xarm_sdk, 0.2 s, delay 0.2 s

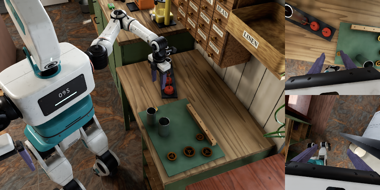R 300 -310 397, -1 0 -100, -22 -97 0, 128. L 196 503 168, -1 2 -100, 99 -16 -1, 65. Base. Camera 852 -265 1128, -49 48 -72, 71 70 -2
right.set_servo_cartesian([299.7, -309.8, 397.0, 180.0, 0.3, -13.0])
right.set_gripper_position(850)
left.set_servo_cartesian([196.4, 503.1, 167.5, -179.5, -0.8, 80.6])
left.set_gripper_position(433)
base.move(0.0, 0.0, 0.0)

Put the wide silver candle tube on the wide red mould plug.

right.set_servo_cartesian([299.9, -310.0, 396.4, 180.0, 0.3, -13.0])
left.set_servo_cartesian([240.9, 419.8, 145.8, -179.8, -0.3, 79.2])
base.move(-0.2, 0.0, 0.0)
